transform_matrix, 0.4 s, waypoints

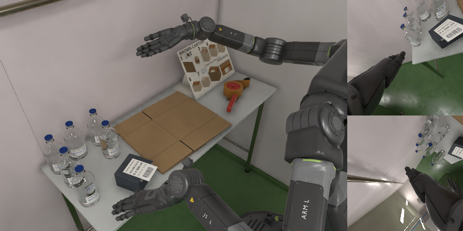R 633 121 1311, 22 74 64, 35 55 -76, 30, tips 55 104 74, 27 145 95, 4 153 102, -17 145 97, -39 120 88. L 299 505 932, -3 12 -99, -91 -41 -2, 29, tips 55 -104 74, 26 -141 100, 5 -154 102, -18 -145 97, -40 -121 88. Base. Camera -63 798 1705, 51 -58 -64, -76 -65 -2
right matrix: 0.910 0.349 0.223 0.633 -0.392 0.553 0.735 0.121 0.133 -0.757 0.640 1.311; gripper: 0.030; thumb: 0.055 0.104 0.074; index: 0.027 0.145 0.095; middle: 0.004 0.153 0.102; ring: -0.017 0.145 0.097; little: -0.039 0.120 0.088
left matrix: 0.408 -0.912 -0.033 0.299 -0.904 -0.409 0.122 0.505 -0.125 -0.020 -0.992 0.932; gripper: 0.029; thumb: 0.055 -0.104 0.074; index: 0.026 -0.141 0.100; middle: 0.005 -0.154 0.102; ring: -0.018 -0.145 0.097; little: -0.040 -0.121 0.088
base: 0.000 0.000 0.000

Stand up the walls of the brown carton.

right matrix: 0.772 0.159 0.616 0.686 -0.484 0.776 0.405 0.069 -0.413 -0.611 0.676 1.284; little: -0.039 0.123 0.085
left matrix: 0.362 -0.932 -0.031 0.286 -0.920 -0.362 0.151 0.477 -0.152 -0.026 -0.988 0.868; thumb: 0.055 -0.104 0.075; index: 0.027 -0.144 0.096; middle: 0.005 -0.153 0.102; ring: -0.017 -0.144 0.098; little: -0.039 -0.123 0.085
